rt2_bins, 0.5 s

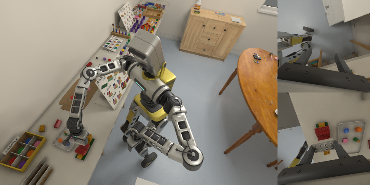R 533 -17 921, -1 1 -100, 62 -78 -1, 62. L 279 210 947, 0 0 -100, 100 7 0, 74. Base. Camera 588 495 1892, -47 -49 -74, -79 61 10

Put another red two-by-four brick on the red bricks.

0 128 129 93 128 127 123 133 128 128 128 128 128 128 82 128 128 128
